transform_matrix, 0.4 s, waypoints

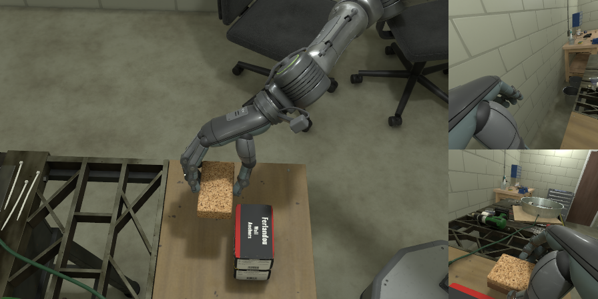R 536 -564 140, 43 22 -87, 69 -70 16, 58, tips 19 17 148, 25 93 149, 4 92 149, -15 91 144, -33 91 130. L 686 12 421, 20 -36 -91, -98 -10 -17, 114, tips 18 13 147, 25 -124 148, 5 -124 149, -15 -125 145, -33 -123 122. Camera 838 -229 870, -41 -43 -81, -73 68 1
right matrix: 0.579 0.692 0.431 0.536 0.674 -0.704 0.224 -0.564 0.458 0.161 -0.874 0.140; gripper: 0.058; thumb: 0.019 0.017 0.148; index: 0.025 0.093 0.149; middle: 0.004 0.092 0.149; ring: -0.015 0.091 0.144; little: -0.033 0.091 0.130
left matrix: 0.028 -0.980 0.197 0.686 -0.930 -0.098 -0.355 0.012 0.367 -0.173 -0.914 0.421; gripper: 0.114; thumb: 0.018 0.013 0.147; index: 0.025 -0.124 0.148; middle: 0.005 -0.124 0.149; ring: -0.015 -0.125 0.145; little: -0.033 -0.123 0.122

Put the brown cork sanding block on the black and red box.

right matrix: 0.577 0.695 0.429 0.535 0.676 -0.701 0.227 -0.480 0.459 0.159 -0.874 0.162; gripper: 0.043; thumb: 0.019 0.034 0.146; index: 0.025 0.084 0.148; middle: 0.005 0.087 0.148; ring: -0.015 0.089 0.144
left matrix: 0.028 -0.980 0.198 0.686 -0.929 -0.099 -0.356 0.013 0.368 -0.174 -0.913 0.421
